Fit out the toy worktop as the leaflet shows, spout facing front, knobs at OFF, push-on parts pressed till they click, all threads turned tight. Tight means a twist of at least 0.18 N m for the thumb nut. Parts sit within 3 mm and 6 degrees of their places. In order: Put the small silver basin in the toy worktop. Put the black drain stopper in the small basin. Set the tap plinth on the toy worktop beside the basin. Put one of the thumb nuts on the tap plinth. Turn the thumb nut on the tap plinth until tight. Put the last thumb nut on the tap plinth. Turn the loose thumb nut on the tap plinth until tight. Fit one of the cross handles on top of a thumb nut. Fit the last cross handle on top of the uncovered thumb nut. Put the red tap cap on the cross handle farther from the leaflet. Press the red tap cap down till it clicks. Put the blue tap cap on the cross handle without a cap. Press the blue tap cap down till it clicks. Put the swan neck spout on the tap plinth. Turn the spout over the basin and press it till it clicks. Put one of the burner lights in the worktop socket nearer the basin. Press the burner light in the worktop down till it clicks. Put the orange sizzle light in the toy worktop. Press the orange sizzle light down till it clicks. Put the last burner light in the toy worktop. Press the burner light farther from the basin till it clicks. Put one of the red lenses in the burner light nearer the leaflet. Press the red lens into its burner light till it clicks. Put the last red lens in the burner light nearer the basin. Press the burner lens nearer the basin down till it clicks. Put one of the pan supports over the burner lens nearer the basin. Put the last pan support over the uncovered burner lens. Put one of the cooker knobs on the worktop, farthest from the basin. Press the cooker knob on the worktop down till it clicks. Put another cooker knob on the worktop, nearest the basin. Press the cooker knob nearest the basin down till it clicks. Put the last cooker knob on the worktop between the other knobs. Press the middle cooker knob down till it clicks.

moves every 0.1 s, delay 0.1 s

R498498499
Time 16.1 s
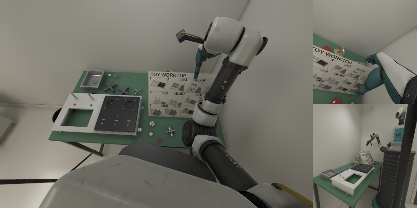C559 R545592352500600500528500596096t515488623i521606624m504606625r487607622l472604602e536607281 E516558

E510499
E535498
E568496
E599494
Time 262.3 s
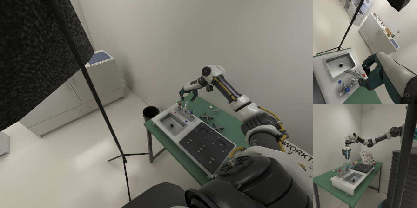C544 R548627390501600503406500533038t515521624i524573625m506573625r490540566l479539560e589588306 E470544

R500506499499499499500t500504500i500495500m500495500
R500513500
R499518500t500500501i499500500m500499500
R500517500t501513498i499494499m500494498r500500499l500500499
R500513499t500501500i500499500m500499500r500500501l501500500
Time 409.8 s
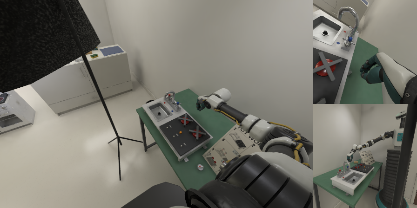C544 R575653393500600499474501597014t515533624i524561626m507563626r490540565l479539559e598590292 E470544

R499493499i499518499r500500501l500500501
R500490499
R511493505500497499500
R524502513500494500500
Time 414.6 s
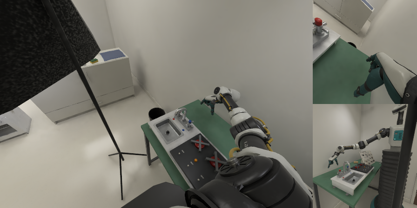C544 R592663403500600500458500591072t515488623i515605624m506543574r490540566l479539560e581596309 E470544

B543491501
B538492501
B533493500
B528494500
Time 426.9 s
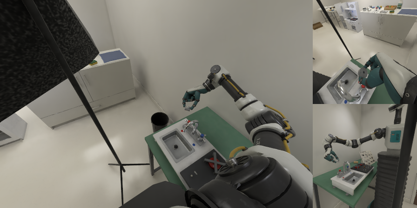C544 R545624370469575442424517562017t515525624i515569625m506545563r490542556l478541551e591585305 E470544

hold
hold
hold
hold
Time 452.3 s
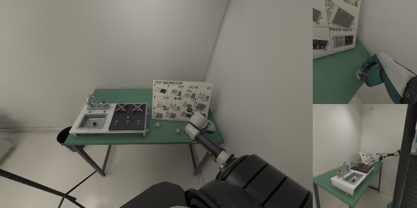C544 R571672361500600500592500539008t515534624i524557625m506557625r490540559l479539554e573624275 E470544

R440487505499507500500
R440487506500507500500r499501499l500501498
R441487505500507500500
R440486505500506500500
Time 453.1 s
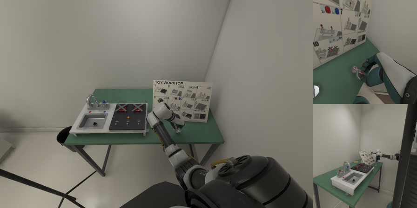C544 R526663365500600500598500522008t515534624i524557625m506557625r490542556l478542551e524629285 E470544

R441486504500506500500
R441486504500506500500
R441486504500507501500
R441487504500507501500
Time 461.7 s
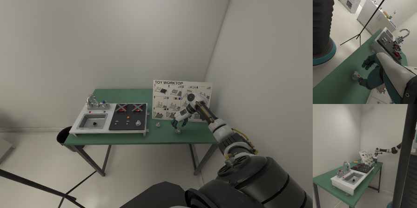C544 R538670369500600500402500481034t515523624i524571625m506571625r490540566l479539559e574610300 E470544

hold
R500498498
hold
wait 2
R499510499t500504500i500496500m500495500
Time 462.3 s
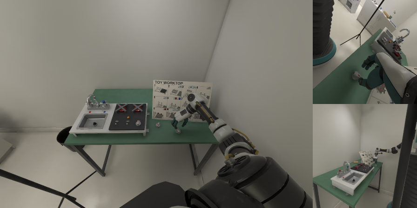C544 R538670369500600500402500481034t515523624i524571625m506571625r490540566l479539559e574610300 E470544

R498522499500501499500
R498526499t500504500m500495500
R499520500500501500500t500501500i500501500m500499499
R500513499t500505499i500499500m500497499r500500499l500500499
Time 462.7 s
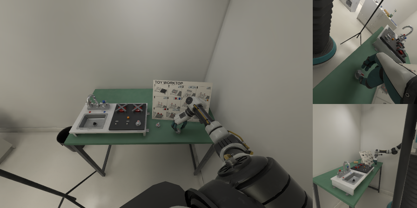C544 R538679369500600500402500482025t515527624i524567625m506566625r490540566l479539559e569613300 E470544

R500508499t500501500i500500501m500499500r499500500l501500500
R499502499t500505499i500497500m500497500r500500499l500500499
R499499499t500499501m500501501r500500501l500500501
Rt500503500m500499500r501500500l500501500
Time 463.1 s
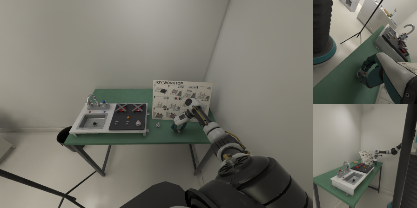C544 R538681369500600500402500482021t515530624i524565625m506564625r490540566l478539559e568614300 E470544

Rt499498501m500502500r500500501l500500501
hold
Rt500504500i500496500m500495500
Rt500505500m500496500
Rt500505500m500495500
Rt500504500i500496500m500495500
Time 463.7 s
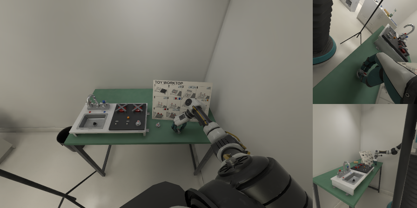C544 R538681369500600500402500482014t515533624i524562625m506561625r490540566l478539560e568614300 E470544

Rt500504500i500496500
Rt500505500i500496500m500495500
Rt500503499i499500500m500499499
Rt501508497i499498499m500497498r500500498l501500498
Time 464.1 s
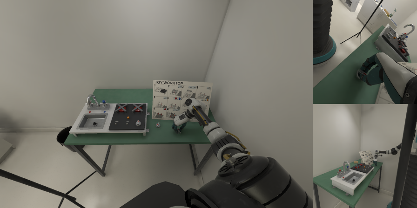C544 R538681369500600500402500482009t515534625i524559626m506558626r490540566l478539560e568614300 E470544

Rt501513495i499496498m500495497r500500497
Rt501513495i499494498m500494497l501500497
R499496499r500500497l501500497
R499493499m500493497r500500497
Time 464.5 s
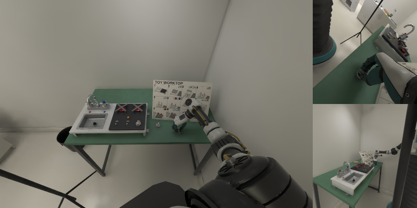C544 R538681369500600500402500482008t516536624i523560625m506558625r490540564l479539557e568614300 E470544

R497485499500505500500r500500497l501500498
R493477498500513499500r500500497l500500498
R488471497500523499500
R483469496500530500500r500501497l500500498
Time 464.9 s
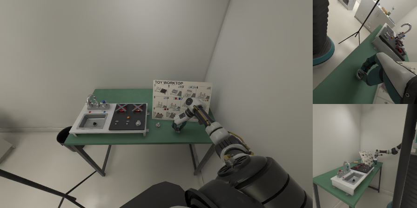C544 R537675369501600500400501492008t516536624i523559625m507558625r490540560l479539554e575613296 E470544

R479469495500534501500
R478470495500535501500
R476471495500536501500r500501498l500501499
R476471496500537501500
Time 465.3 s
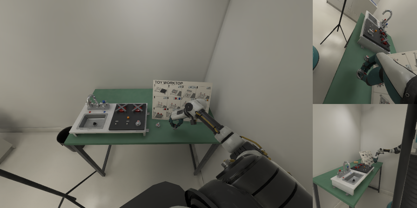C544 R529664368501600500407501536008t516536624i523559625m507558625r490541558l479539553e584611288 E470544

R476471496500536501500
R477471497500536500500r499501499l500501499
R479474497500533500500
R483480498500526500500
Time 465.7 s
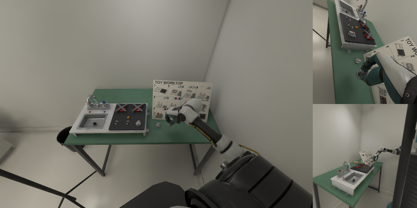C544 R520653367500600500434500575008t516536624i523559625m507558625r490542556l478541552e576620282 E470544

R490487499500516500500
R495494500500507499500
hold
hold
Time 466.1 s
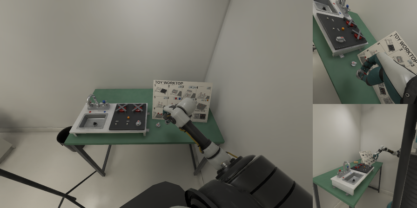C544 R517649367500600500450500587008t516536624i523559625m507558625r490542556l478541551e570624280 E470544

hold
R499498499500500500500
hold
B500499502
B500496508
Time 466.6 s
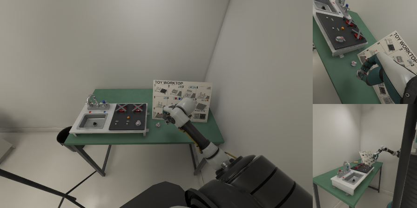C544 R517649366500600500450500587008t516536624i523559625m507558625r490542556l478541551e569624281 E470544

Rt500511497i500494498r500501500l500501500 B499491518
B498486528
B497481537
B497477546
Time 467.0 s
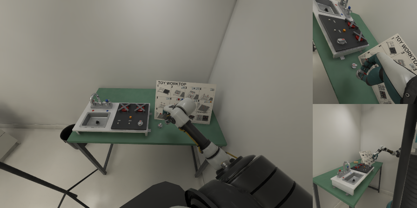C544 R518649367500600500450500587008t515536624i524559625m507558625r490543556l478542551e571624283 E470544

B497474554
B497470561
B497467567
B497464572
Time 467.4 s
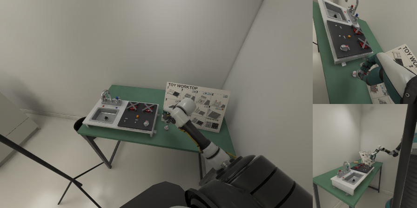C544 R518649367500600500450500587008t515536624i524559625m507558625r490543556l478542551e570624284 E470544

B497462578
B497460581
B497460582
B496459584
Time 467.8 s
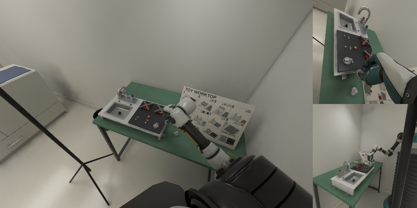C544 R517649367500600500450500587008t515536624i524559625m507558625r490543556l478542551e570624284 E470544

B496459584
B497458584
B497460580
B497462577
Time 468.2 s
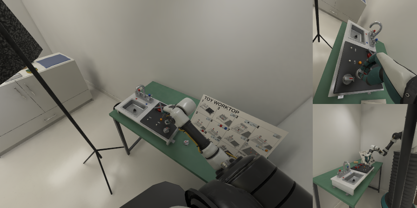C544 R517649367500600500450500587008t515536624i524559625m507558625r490543556l478542551e569624284 E470544

B497465572
B497468566
B497471560
B497474553
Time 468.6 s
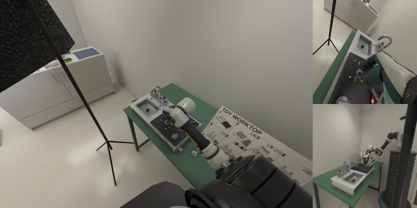C544 R517649366500600500450500587008t515536624i524559625m507558625r490543556l478542551e569624282 E470544

B497478544
Rt501512496i499495498 B498482536
B499487527
B499492517
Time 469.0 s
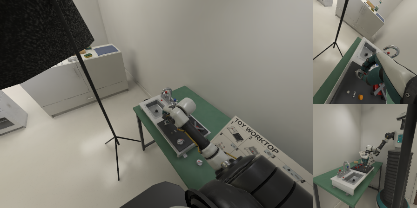C544 R517649366500600500450500587008t515536624i524559625m507558625r490543556l478542551e568624281 E470544

B499496508
hold
hold
hold
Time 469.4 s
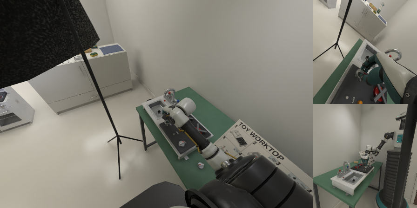C544 R517649366500600500450500587008t515536624i524559625m507558625r490543556l478542551e569624280 E470544

hold
R500511501501500498500
R500522502501500497500
R500523501
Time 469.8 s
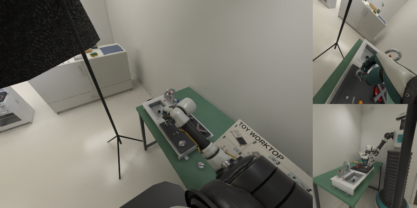C544 R517652367501600501450500587008t515536624i524559625m507558625r490543556l478542551e566626279 E470544

R500514500501500499500
R500507500
R499504499
R499503500
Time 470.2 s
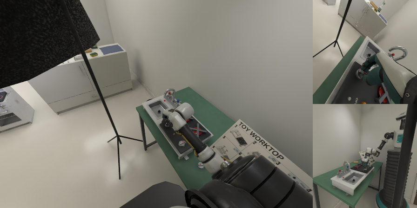C544 R518657367503600501450500587008t515536624i524559625m507558625r490543556l478542551e565627277 E470544

R499503499
R499504499
R499503499
hold
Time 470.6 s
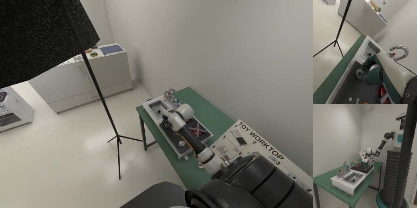C544 R518659367503600501450500587008t515536624i524559625m507558625r490543556l478542551e565628276 E470544

hold
Rt501509497i499497499m499495498
Rt500503499i500499500m500498499
R499498500t500499500i500501500m500501500
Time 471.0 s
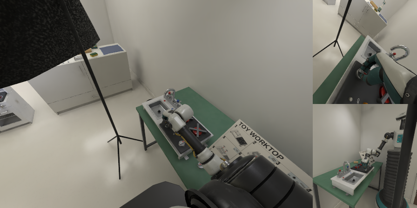C544 R518660367503600502450500587008t515536624i524559625m507558625r490543556l478542551e565628276 E470544

R499496500t500497500i500503500m500503500
R499491500t500495500i500505500m500505500
R498486501t500487500i500512500m500513500r500499502l501498502
R494487511499500501500t500490500i500509500m500510500r500498506l500499503
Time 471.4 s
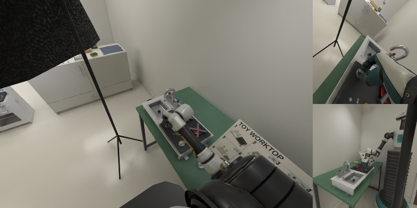C544 R518658367503600501450500587016t515532624i524563625m507562625r490543556l478542551e565627277 E470544

R490493521498500502500r500499504l501498505
R490499519499500502500r500499503l500499503
R494503509r500500502l500500502
R499505501l500500502
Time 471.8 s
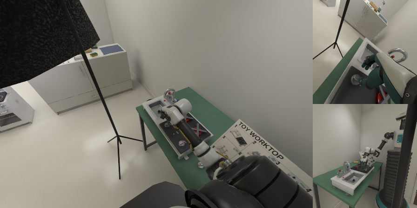C544 R515656373500600500450500587033t515523624i524571625m507571625r490541561l478540556e560627283 E470544

R501507499r500500502
R501512498r500500502
R500518498t499500500r500500502l501500502
R500519498r500500502
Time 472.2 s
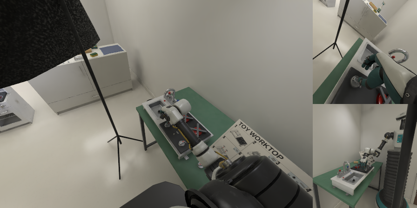C544 R515657375500600501450499587033t516523624i524571625m507571625r490541564l478540558e559628284 E470544

Rt499500501r500500502
Rl500499501
hold
hold
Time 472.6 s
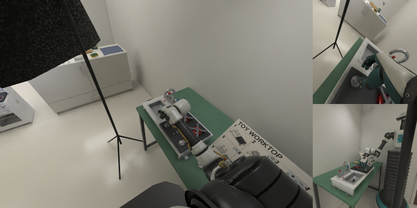C544 R515657375501600500450500587033t515523623i524571625m507571625r490541566l478539560e559628285 E470544

R501510499t500501501m500498500
R501502499t500506500i499497500m499496499r500500498l501501498
R500497499t500510498i499495499m499494498r500500497
R499490499501499501500t499499500i500501500m500502500r500500501l501500500
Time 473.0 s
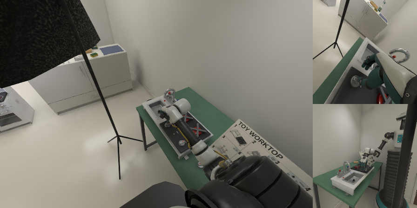C544 R515657374501600499450501587030t516524624i523569625m506568625r490541565l479539559e560627284 E470544

R499476498501492501500t499496501r500500502
R499463498501483500500
R500455496501473500500i500501501
R503454494500467500500
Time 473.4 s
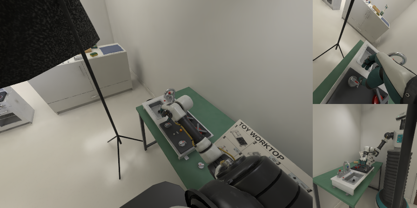C544 R515648373501600500438500579033t515523625i524571625m506571625r490541566l479539560e568621289 E470544

R512463485500465500500
R519475475500464500500
R524492466499464501500
R526506463499464501500
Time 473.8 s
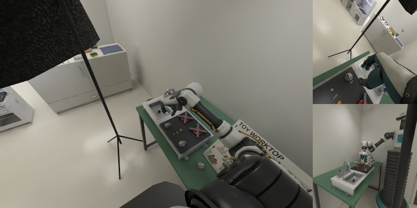C544 R520636367501600501409501542034t515522625i524571626m506571625r490541566l479539560e592598295 E470544

R526515463499464501500
R526517464499464500500
R526518465499464500500
R527518465499465500500
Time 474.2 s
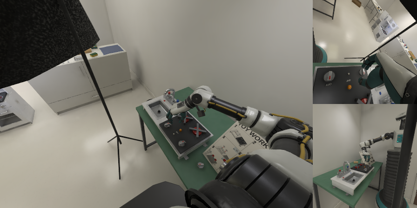C544 R530641353500600501400500496034t515522625i524571626m507571625r490541566l479539560e602576296 E470544

R527519465499465500500
R528518464499464500500
R527518464499464500500
R527518464500464500500
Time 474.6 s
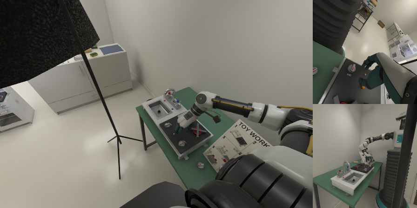C544 R540649340500600500413500451034t515522625i524571626m506571625r490541566l479539560e604571296 E470544

R527519464500464500500
R528519464500464500500
R527518464499464499500
R527518465499465499500
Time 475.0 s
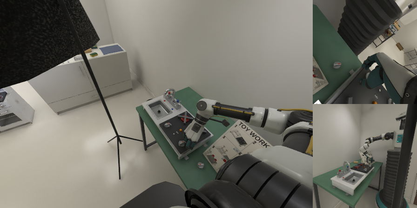C544 R551657326499600501446500416034t515522625i524571626m506571625r490541566l479539560e605573293 E470544

R526520466500465499500
R525522468500466499500
R517522476500474499500
R509520486500484499500
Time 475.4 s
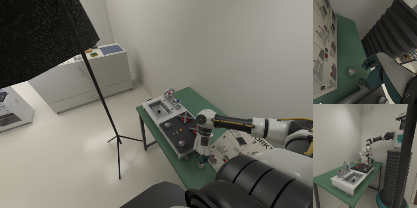C544 R561665314500600500489500401034t515522625i524571626m507571625r490541566l479539560e606581286 E470544

R503513494500493500500
hold
hold
R499499500500500499500
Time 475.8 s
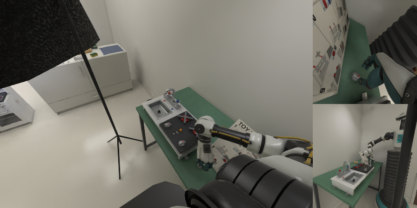C544 R563670311499600500499500400034t515522625i524571626m507571625r490541566l479539560e605589281 E470544

hold
hold
hold
hold
R498499501
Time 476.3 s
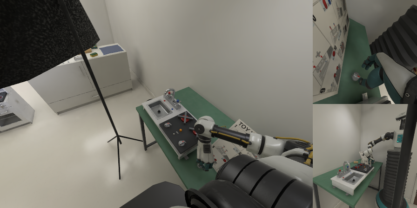C544 R563670311500600500499500400034t515522625i524571626m507571625r490541566l479539560e605589281 E470544

hold
R498499501
hold
hold
